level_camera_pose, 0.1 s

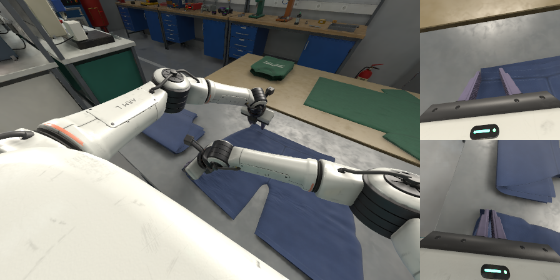R -88 513 305, -45 82 36, 61 -1 79, 8. L 245 495 539, 32 85 42, 79 0 -61, 54. Base. Head 31 49. Camera 532, 0 75 66, 100 0 0
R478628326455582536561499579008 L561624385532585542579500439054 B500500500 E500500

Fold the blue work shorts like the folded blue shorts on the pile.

R478629326455582535561499579005 L561625385532585542579500439054
